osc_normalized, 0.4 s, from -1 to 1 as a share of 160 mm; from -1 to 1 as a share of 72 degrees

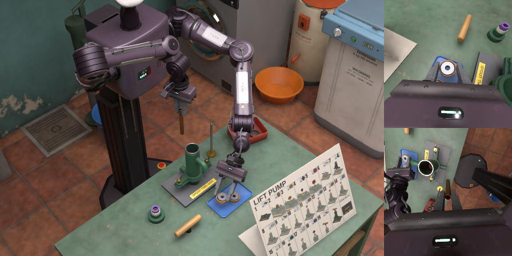R 346 -53 317, 0 0 -100, -97 -23 0, 15. L 589 -101 61, 15 -70 -70, -98 -20 0, 42. Base. Camera 1274 -976 1547, -48 51 -71, 74 67 -3

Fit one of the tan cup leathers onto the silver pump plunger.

[-0.002, 0.006, 0.001, 0.000, 0.000, 0.000, 1.00, -0.221, 0.398, 0.345, 0.003, 0.000, 0.008, 0.48, 0.000, 0.000, 0.000]
